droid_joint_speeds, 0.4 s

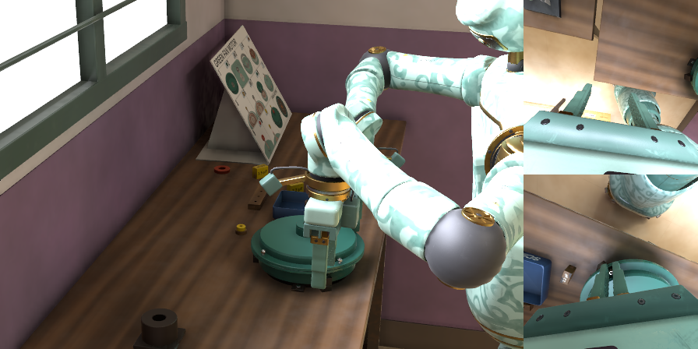R joints 100 35 -99 127 -130 100 28, 385 -108 65, 1 1 -100, -57 82 0, 9. L joints 113 77 -87 131 142 -123 95, 383 328 191, 1 1 -100, -4 -100 -2, 66. Torso joints 233. Base. Camera 240 1477 801, 19 -91 -37, -98 -21 1

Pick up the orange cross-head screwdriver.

[0.06, 0.00, 0.04, 0.02, 0.06, 0.05, -0.01, 0.82, 0.00, 0.00, 0.00, 0.00, 0.00, 0.00, 0.00, 0.40, 0.000, 0.000, 0.000, 0.000]
